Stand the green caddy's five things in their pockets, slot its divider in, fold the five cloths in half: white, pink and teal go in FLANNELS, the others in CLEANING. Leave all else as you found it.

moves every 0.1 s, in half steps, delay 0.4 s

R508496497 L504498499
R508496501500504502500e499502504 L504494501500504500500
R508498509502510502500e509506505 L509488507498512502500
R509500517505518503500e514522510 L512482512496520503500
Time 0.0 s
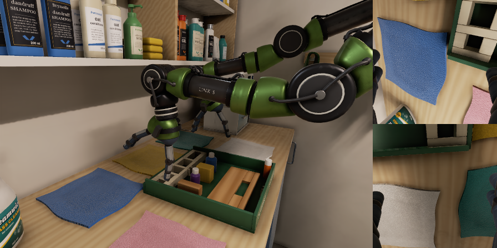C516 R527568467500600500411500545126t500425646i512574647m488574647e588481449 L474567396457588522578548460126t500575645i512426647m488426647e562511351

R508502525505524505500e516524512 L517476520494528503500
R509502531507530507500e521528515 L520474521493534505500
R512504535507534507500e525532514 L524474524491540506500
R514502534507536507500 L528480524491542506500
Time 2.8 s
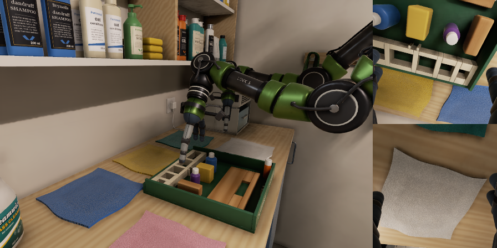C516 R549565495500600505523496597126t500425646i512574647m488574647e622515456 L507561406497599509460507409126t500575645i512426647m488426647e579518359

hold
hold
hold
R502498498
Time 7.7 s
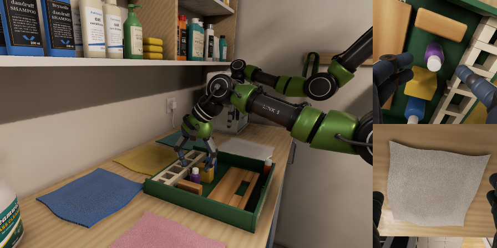C516 R555563494500600500537500593126t500425646i512574647m488574647e627518455 L509575400500600500403500526052t500535646i512466646m488466646e593529342

hold
hold
hold
L500498500t500496500i500504500m500504500
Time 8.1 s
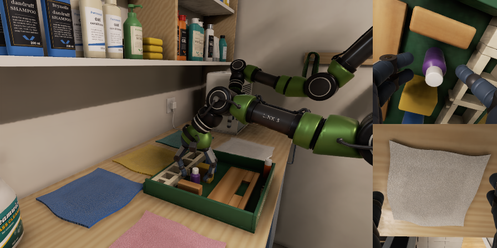C516 R554563494500600500537500593126t500425646i512574647m488574647e627518455 L509581400500600500403500526052t500535646i512466646m488466646e594530342

Lt500495500
Lt500495500i500505500m500505500
Lt500495500i500505500m500505500
Lt500495500
Lt500495500i500504500m500504500
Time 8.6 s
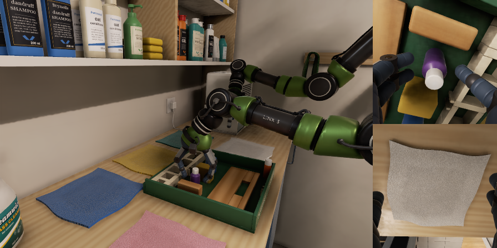C516 R555563494500600500537500593126t500425646i512574647m488574647e627518456 L509582400500600500403500526047t500532646i512468646m488468646e594530342

Lt500495500i500504500m500504500
Lt500495500i500504500m500504500
Lt500495500i500504500m500504500
Lt500495500i500504500m500504500
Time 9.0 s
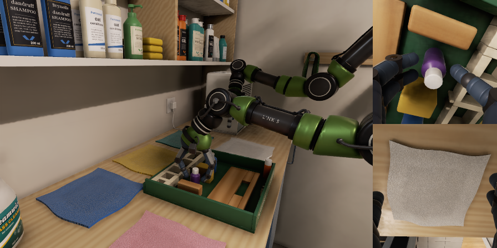C516 R554563494500600500537500593126t500425646i512574647m488574647e627518456 L509582401500600500403500526036t500526646i512473646m488473646e594530342

Lt500495500i500504500m500504500
Lt500495500i500504500m500504500
Lt500500499i500499500m500504500
Lt500496498i500502499m500502499
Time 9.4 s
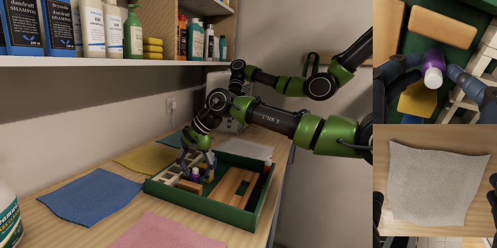C516 R554563494500600500537500593126t500425646i512574647m488574647e627518456 L509582401500600500403500526026t500521646i512478646m488478646e594530342

Lt500492497i500505499m500504499
Lt500491497i500506498m500504498
hold
Lt500493498i500506498m500505498
L500488500498500502500
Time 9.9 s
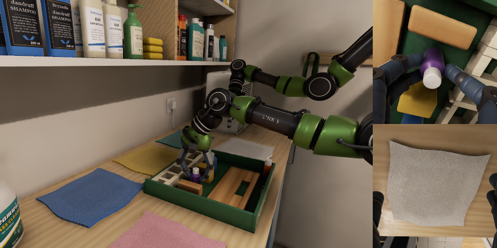C516 R555563494500600500537500593126t500425646i512574647m488574647e627518456 L509582401500600500403500526023t500519645i512478646m488480646e594530342

L500478500m500506499
L496462501i500507499
L492454501i500507498
L479452505t500492497m500506498
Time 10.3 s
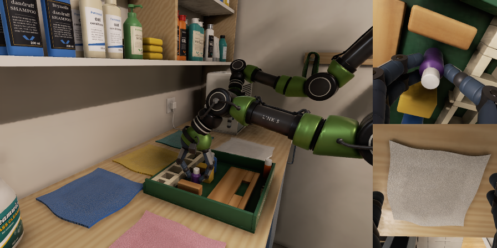C516 R554563494500600500537500593126t500425646i512574647m488574647e627518456 L509582401500600500403500526022t500518645i512478646m488479646e594530342

L463458512
L450470514i500507498
L442480517m500507498
L440490516i500508498
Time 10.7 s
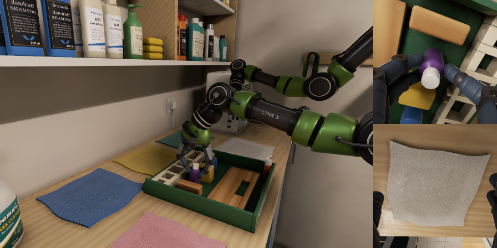C516 R555563494500600500537500593126t500425646i512574647m488574647e627518456 L508576401499600500403499526021t500518645i512479646m488480646e592529343

L438496518
L444500515
L450504514t500491497
L463510510m500508498
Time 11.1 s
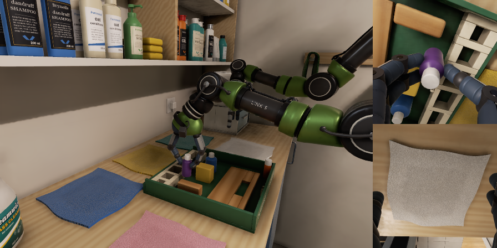C516 R554563494500600500537500593126t500425646i512574647m488574647e627518456 L499571404499600499403500526021t500518645i512479646m488480646e584525348

L477516508
L490514504i500509497
hold
hold
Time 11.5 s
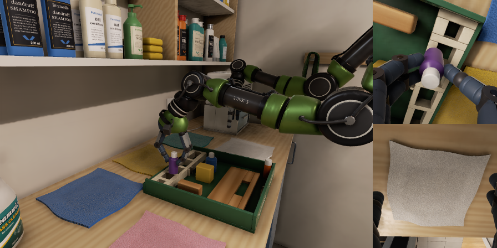C516 R554563494500600500537500593126t500425646i512574647m488574647e627518455 L489572407500600499403500526021t500518645i512479646m488480646e577520352

hold
hold
L500502500
L500504498
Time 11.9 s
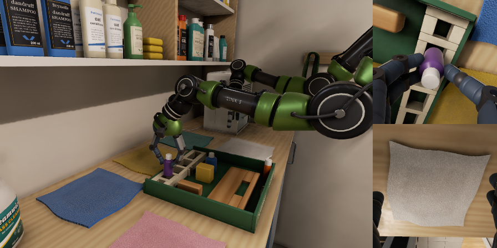C516 R554563494500600500537500593126t500425646i512574647m488574647e627518455 L487574408499600499403500526021t500518645i512479646m488480646e576519353

L500508498
L502510498
L504514497
L504514497
L502514498
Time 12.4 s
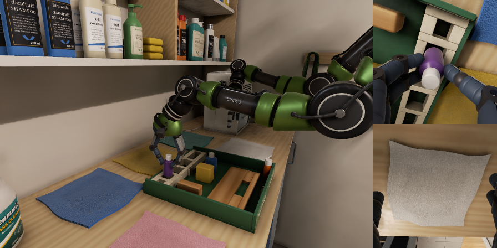C516 R554563494500600500537500593126t500425646i512574647m488574647e627518455 L487574408499600500403499526021t500518645i512479646m488480646e575519353

L502512500502500500500
L502512500
L502512498
L502512498
